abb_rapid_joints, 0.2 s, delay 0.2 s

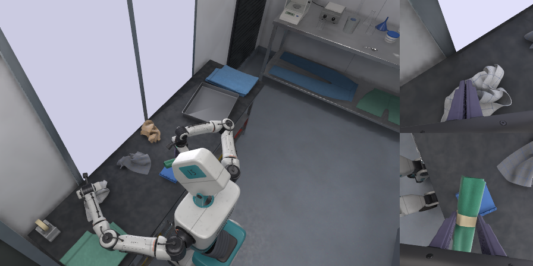R joints 99 55 -77 118 104 -100 -1, 389 -211 177, 4 8 -100, 91 -41 0, 44. L joints 82 31 -80 57 80 -61 1, 722 220 60, 46 -21 -86, -41 -91 0, 3. Torso joints 254. Base. Camera -202 532 1639, 33 -53 -78, -81 -58 6
T_ROB_R: MoveAbsJ [98.6,55.3,-77.1,117.7,104.1,-100.0,-1.0], vmax, fine, tool0;
T_ROB_R: g_MoveTo 44.2;
T_ROB_L: MoveAbsJ [81.7,30.8,-79.8,56.7,80.2,-60.8,1.4], vmax, fine, tool0;
T_ROB_L: g_MoveTo 2.6;
Set_torso [253.9];
Set_base [0.0,0.0,0.0];

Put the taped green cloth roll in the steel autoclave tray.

T_ROB_R: MoveAbsJ [98.7,59.5,-76.2,116.9,104.4,-101.4,-2.2], vmax, fine, tool0;
T_ROB_R: g_MoveTo 38.3;
T_ROB_L: MoveAbsJ [81.7,30.8,-79.9,56.7,80.2,-60.8,1.4], vmax, fine, tool0;
T_ROB_L: g_MoveTo 0.0;
Set_base [-0.1,0.0,0.0];
